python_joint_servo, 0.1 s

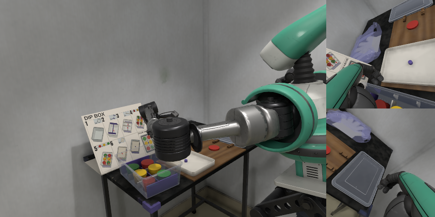R joints -31 57 64 140 74 -85 18, 353 -386 998, 1 -1 -100, 100 1 1, 66, tips 15 6 125, 24 88 126, 6 87 126, -10 40 66, -22 39 60. L joints 90 68 -83 100 102 -57 -26, 531 242 927, -1 1 -100, -60 80 1, 65, tips 15 -7 125, 24 -87 126, 6 -87 125, -10 -40 66, -21 -39 60. Torso joints 224. Base. Camera -221 845 1341, 74 -62 -24, -65 -76 -5
right.servo_j([-0.549, 0.988, 1.112, 2.443, 1.283, -1.486, 0.318])
right.gripper.move(0.066)
right.move_thumb(0.015, 0.006, 0.125)
right.move_index(0.024, 0.088, 0.126)
right.move_middle(0.006, 0.087, 0.126)
right.move_ring(-0.010, 0.040, 0.066)
right.move_little(-0.022, 0.039, 0.060)
left.servo_j([1.572, 1.184, -1.444, 1.742, 1.778, -0.989, -0.451])
left.gripper.move(0.065)
left.move_thumb(0.015, -0.007, 0.125)
left.move_index(0.024, -0.087, 0.126)
left.move_middle(0.006, -0.087, 0.125)
left.move_ring(-0.010, -0.040, 0.066)
left.move_little(-0.021, -0.039, 0.060)
torso.move(0.224)
base.move(0.000, 0.000, 0.000)

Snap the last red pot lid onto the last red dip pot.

right.move_index(0.024, 0.087, 0.126)
right.move_little(-0.021, 0.039, 0.060)
left.servo_j([1.580, 1.104, -1.456, 1.823, 1.634, -0.956, -0.208])
left.gripper.move(0.068)
left.move_thumb(0.015, -0.006, 0.124)
left.move_index(0.024, -0.088, 0.125)
left.move_middle(0.006, -0.089, 0.125)
left.move_ring(-0.010, -0.040, 0.067)
left.move_little(-0.021, -0.039, 0.059)
